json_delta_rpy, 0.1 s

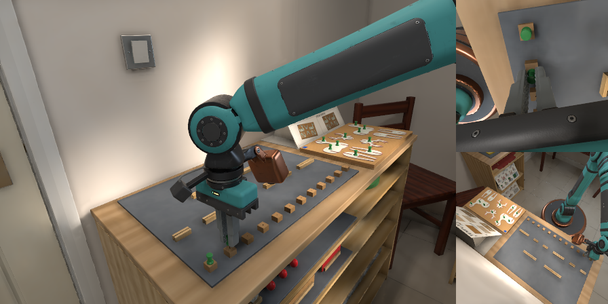R 421 393 46, 0 -1 -100, 94 35 0, 11. Base. Camera 47 574 377, 83 -43 -35, -48 -88 -6

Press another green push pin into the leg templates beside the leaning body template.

{"arm": {"position": {"x": 3.1, "y": -10.4, "z": 9.2}, "grip": 0.00}}
